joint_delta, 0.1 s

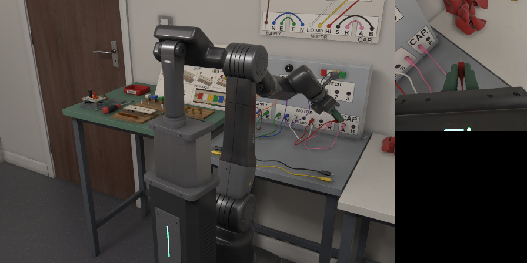R joints -6 15 93 -43 45 67, 594 -101 149, 56 -42 -71, -60 -80 0, 12. Torso joints 217. Base. Camera -795 -580 671, 71 59 -38, 63 -78 -2

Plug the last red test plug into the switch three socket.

R515512440591473334488 B500500500
